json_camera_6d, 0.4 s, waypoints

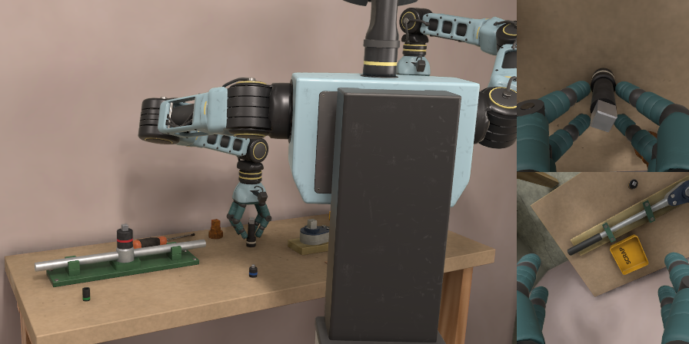R 398 -171 1684, -3 97 22, -100 -3 -2, 112, tips 19 -66 131, 19 66 131, -19 66 131, -19 -66 131. L -25 155 1683, -3 97 23, -91 7 -40, 22, tips 18 19 131, 19 -19 131, -19 -20 131, -19 19 131. Base. Camera 568, 3 -97 -23
{"right": {"position": [0.398, -0.171, 1.684], "rotation": [0.011, 0.225, -0.974, -0.999, -0.028, -0.018], "gripper": 0.112, "thumb": [0.019, -0.066, 0.131], "index": [0.019, 0.066, 0.131], "middle": [-0.019, 0.066, 0.131], "ring": [-0.019, -0.066, 0.131]}, "left": {"position": [-0.025, 0.155, 1.683], "rotation": [0.406, 0.220, -0.887, -0.914, 0.065, -0.402], "gripper": 0.022, "thumb": [0.018, 0.019, 0.131], "index": [0.019, -0.019, 0.131], "middle": [-0.019, -0.020, 0.131], "ring": [-0.019, 0.019, 0.131]}, "base": [0.000, 0.000, 0.000]}

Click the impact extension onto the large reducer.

{"right": {"position": [0.399, -0.171, 1.684], "rotation": [0.011, 0.226, -0.974, -0.999, -0.028, -0.018], "gripper": 0.112, "thumb": [0.019, -0.066, 0.131], "index": [0.019, 0.066, 0.131], "middle": [-0.019, 0.066, 0.131], "ring": [-0.019, -0.066, 0.131]}, "left": {"position": [-0.026, 0.155, 1.684], "rotation": [0.408, 0.220, -0.886, -0.912, 0.066, -0.404], "gripper": 0.011, "thumb": [0.018, 0.012, 0.131], "index": [0.019, -0.016, 0.130], "middle": [-0.019, -0.015, 0.131], "ring": [-0.019, 0.012, 0.131]}, "base": [0.000, 0.000, 0.000]}
